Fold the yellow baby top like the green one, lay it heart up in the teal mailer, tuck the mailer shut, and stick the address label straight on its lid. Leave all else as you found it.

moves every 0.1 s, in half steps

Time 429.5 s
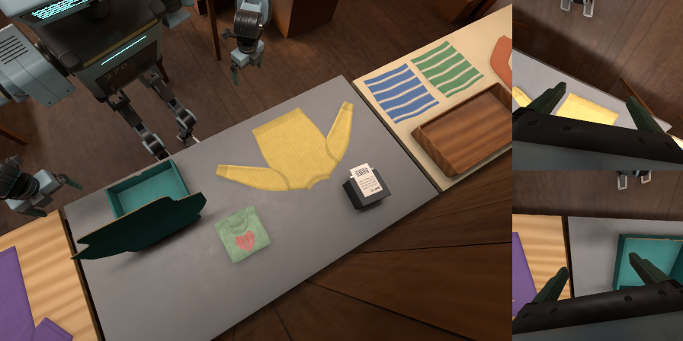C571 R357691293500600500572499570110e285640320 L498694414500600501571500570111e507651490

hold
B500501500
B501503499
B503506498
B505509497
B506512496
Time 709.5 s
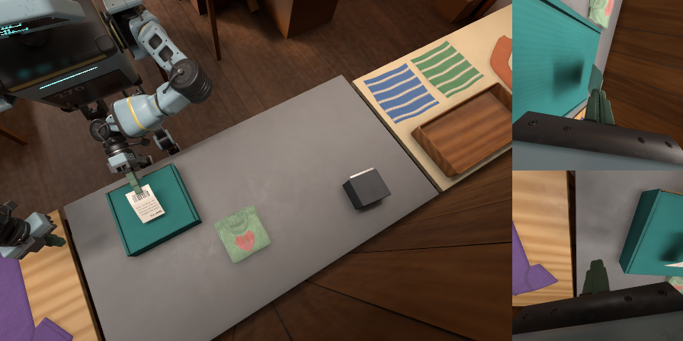C571 R361694261515598490566498575000e282630295 L413698299542542420520409462000e459647368

hold
hold
hold
R508500503500496500500e504510499 L501502498e502510501
R513500506499492502500 L499504497
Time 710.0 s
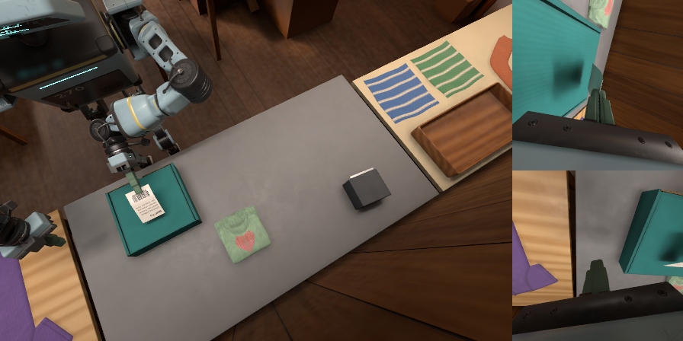C571 R362694262515598490565498576000e282630294 L413698299542542420520409462000e459648368

R516500508499488502500 L499506497
R521494507497486501500 L499502496
R520504509499486502500 L499510497
R522504509499486502500 L499510497500498500500
R524502510497484501500 L499510497
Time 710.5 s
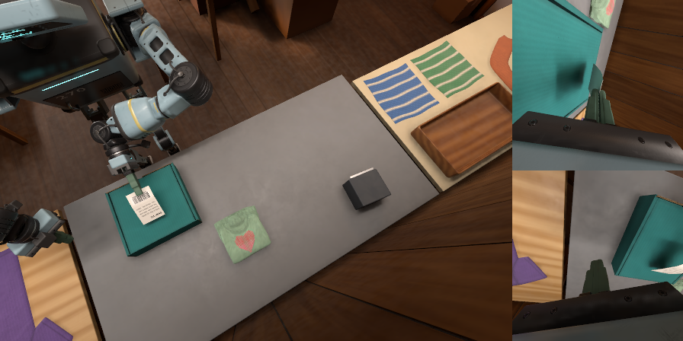C571 R367695264515599491556499583000e287631294 L413700298542542420520409463000e458650367

R526500511497484501500 L499508497
R528502511497482501500 L499508497
R530504512499480504500 L501510498
R530504512499480504500 L501512498
R532502513497480501500e529494501 L500512500
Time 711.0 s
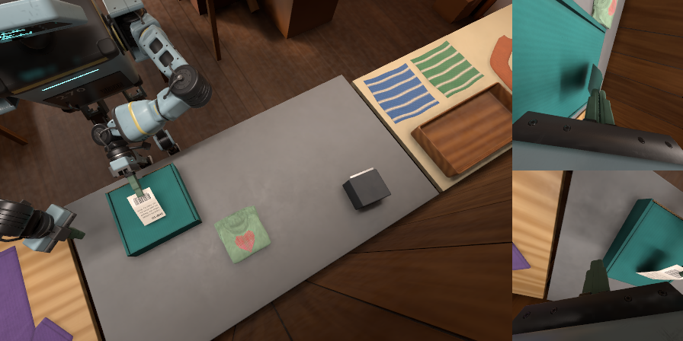C571 R374695267514599492540502591000e294632293 L413702298543542420520409463000e458652367

R532502513497480501500 L499512502
R534502513497480501500 L499510502500498500500
R535504516499480504500 L499512502
R535504514499480504500 L497512501
R535506514499478504500 L499512504
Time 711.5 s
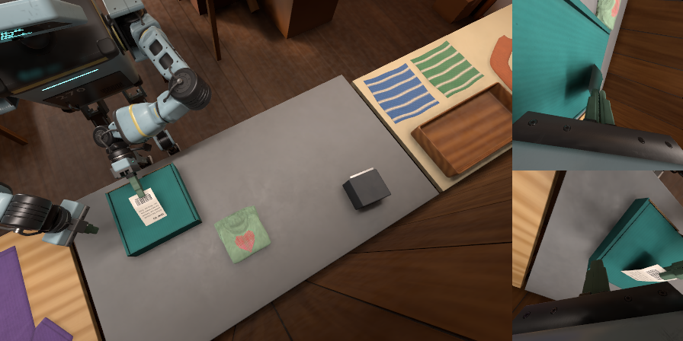C571 R383696271513599492522505597000e303632293 L413705298543542420520409463000e457654366

R535506514497478501500 L498510506
R535504514497478501500 L496510505
R535506514497478501500 L496510507502500501500
R537506515499478504500 L497510508
R537506515499478504500e540506507 L498510506
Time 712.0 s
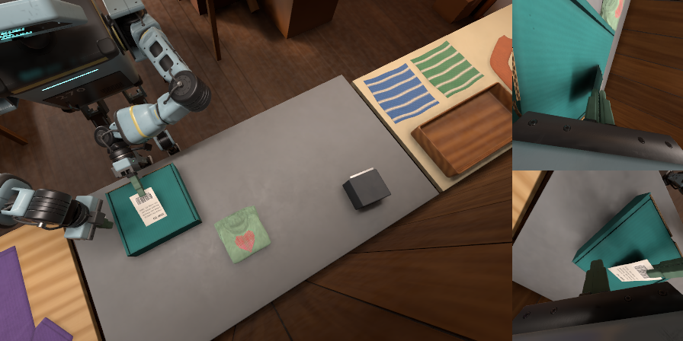C571 R393697274512599493502507600000e312635294 L412708300543543421520410462000e456656366

R535510516499478502500e537502508 L499512504
R533514515499480502500 L497512503e497500497
R534514513499480502500 L496512505501500503500
R535514514501480503500 L497510503
R535518514501480503500 L499512504
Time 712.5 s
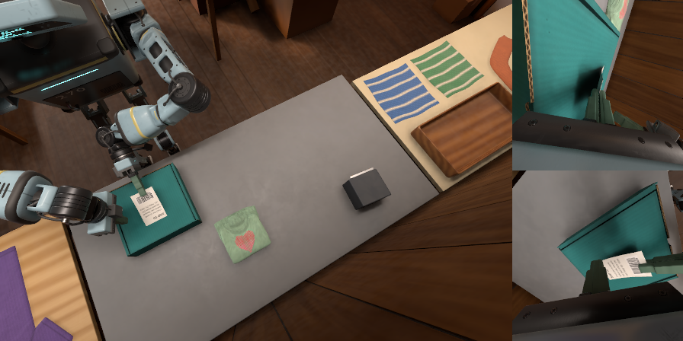C571 R402701278510599495482506598000e322637296 L411711301543544421521410462000e456657365

R534520513499482502500 L499510504
R530518512499482502500 L499508504
R530518512499482502500 L497508501502500501500
R530518512499484502500 L497508501
R528518511499486502500 L499508502
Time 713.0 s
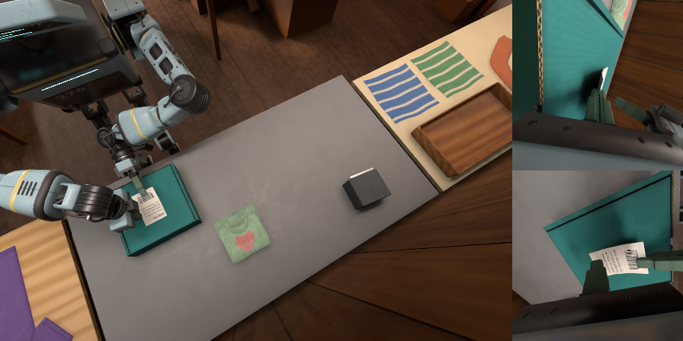C571 R411706281508600497466506594000e331642299 L411713302543545421522410461000e456659365

R524516510499486502500 L499508502
R522516509501488503500 L499508502502500501500
R520514509501488503500 L499508502
R517512506500490500500 L499506502
R511508504
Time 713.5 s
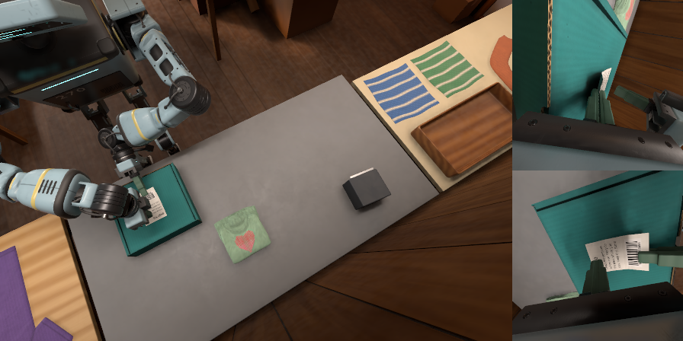C571 R417710284507600498455505589000e338646302 L410715302543545422522411460000e455660365

R504502501500498500500 L500502500
hold
hold
R500500500
R500502500
R500506500
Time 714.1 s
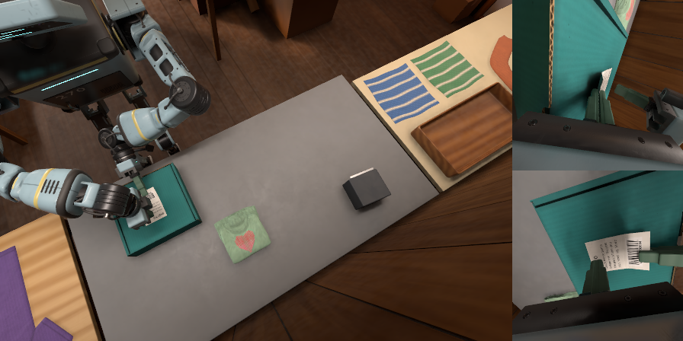C571 R417710284507600498454505589000e339647302 L410716302543545422522411460000e455660365

R500510500
R500510500
R500510500
R500510500
R500512500
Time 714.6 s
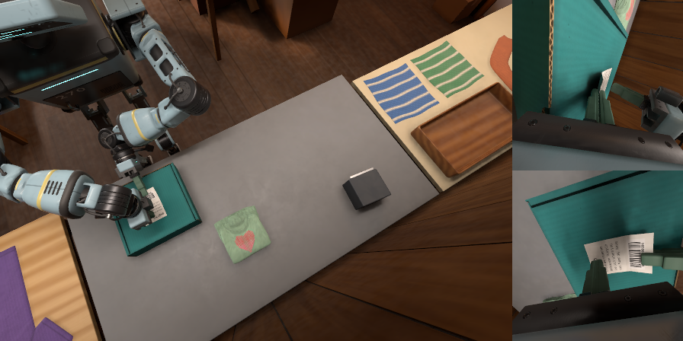C571 R417713284507600498454505589000e339648302 L410716302543545422522411460000e455660365

R500512500
R500512500
R500512500498500499500e502498501
R500512500
R500510500
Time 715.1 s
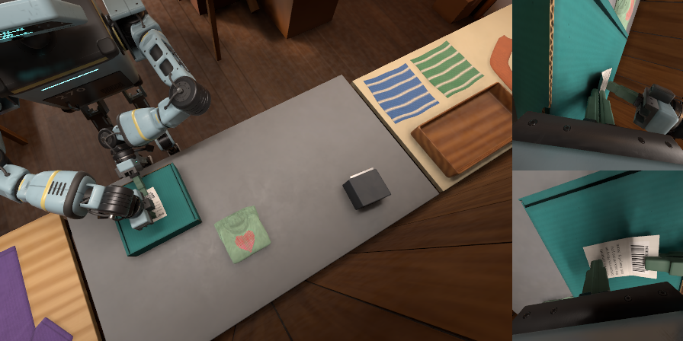C571 R417716284507600497455506589000e339649302 L410716302543545422522411460000e455660365

R500512500
R500510500
R500508500
R500500500
R500498500
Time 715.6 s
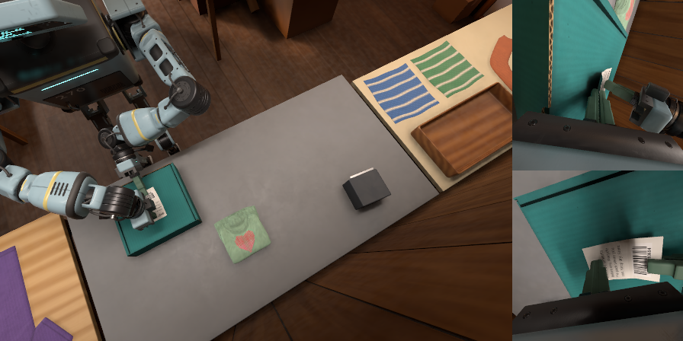C571 R417717284507600497455506589000e339650302 L410716302543545422522411460000e455660365

hold
hold
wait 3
R500502500
R500506500
R500508500
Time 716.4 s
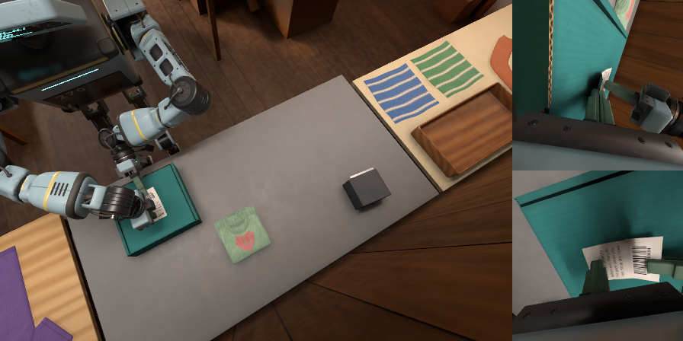C571 R417717284507600497455506589000e339650302 L411716302543545422522411460001e455660365

R500508500
hold
hold
R500506500
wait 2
L500498500500500500510
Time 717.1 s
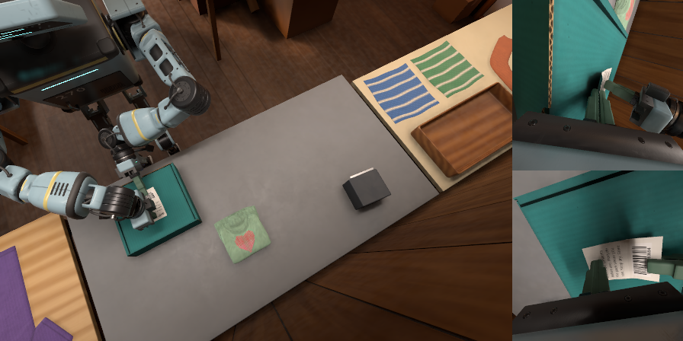C571 R417717284507600497455506589000e339650302 L411716302543545422522411460000e455660365

hold
L501498498
L501498498
hold
L500498500
